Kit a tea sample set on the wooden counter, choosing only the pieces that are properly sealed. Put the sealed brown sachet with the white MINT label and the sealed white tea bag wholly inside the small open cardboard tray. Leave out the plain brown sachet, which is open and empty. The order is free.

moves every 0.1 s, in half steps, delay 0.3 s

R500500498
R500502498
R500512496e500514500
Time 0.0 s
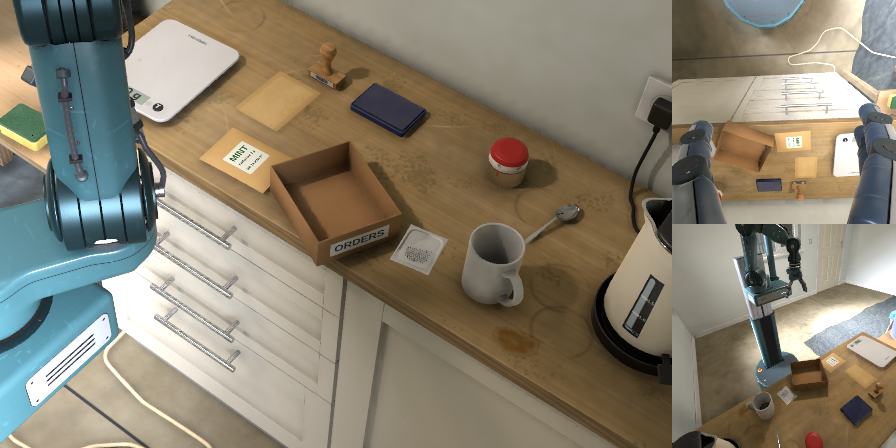C550 R442722477500600500419500559106t500437622i510562623m490562623e453640426

R502526496e500528498
R502538498e500538498
R500546498e500542502
R500550498e500544504
R500548498e500542502
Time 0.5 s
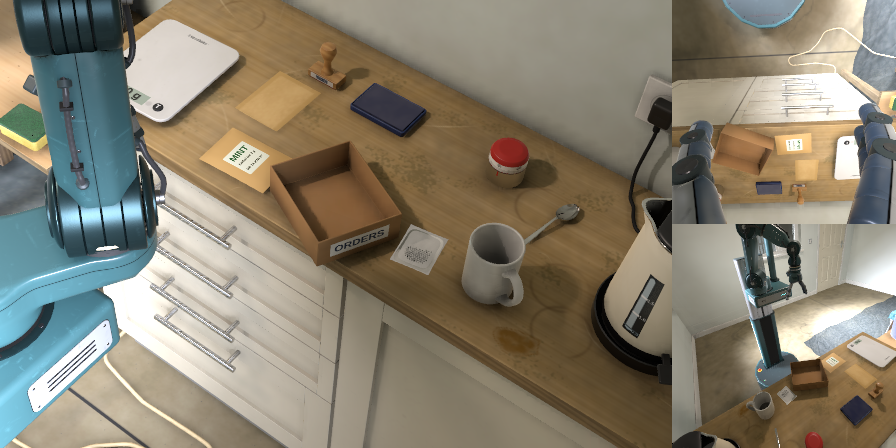C550 R442728477500600500419500559106t500437622i510562623m490562623e453645427

R500542496e500542500
R500540496e500542498
R502540498e500542498
R502540498e500542498
R500540498e500542500
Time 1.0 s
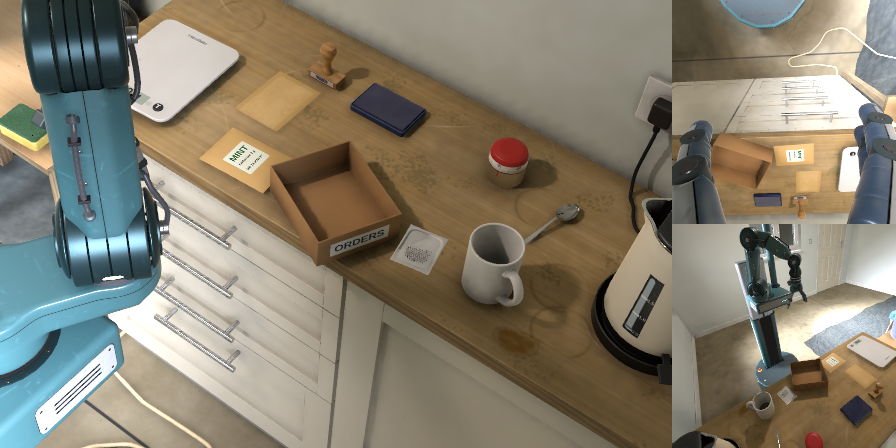C550 R442741477500600500419500559106t500437622i510562623m490562623e453657427

R500540498e500542500
R500542498e500542500
R500540498e500542500
R500540498e500542498
R500534498e502542496
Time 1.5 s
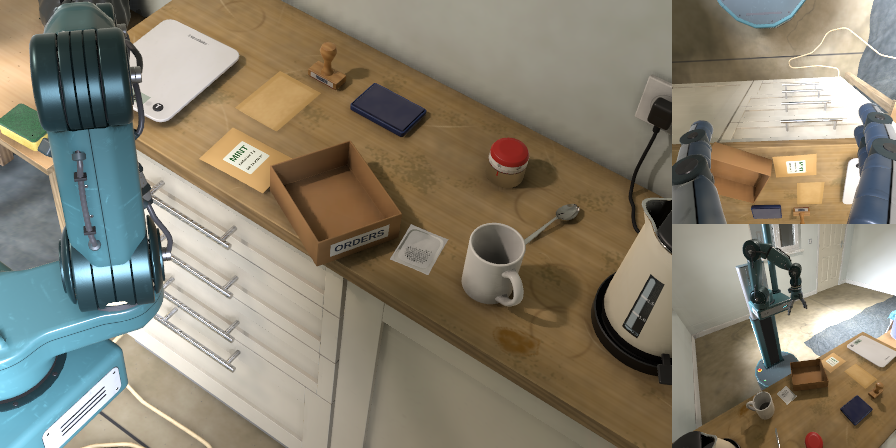C550 R442751477500600500419500559106t500437622i510562623m490562623e453666427

R500522496e502536494
R502510496e502518496
hold
hold
R500500498
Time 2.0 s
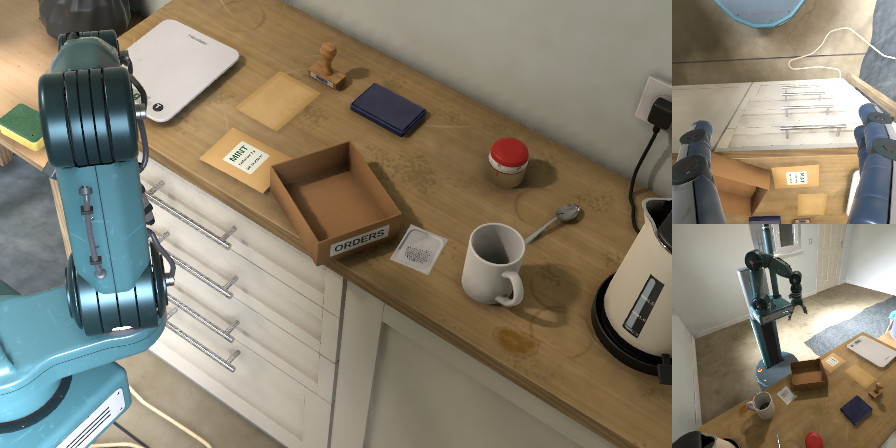C550 R442760477500600500419500559106t500437622i510562623m490562623e453677426

hold
R502500498t500503500i500497500m500497500
R514502499500502500500t500512500i500489500m500489500
R530506504500506500500i500488500m500488500
R563512509500516498500t500504501i500499500m500499500
R591518513500526496500t500510502i500493502m500493502
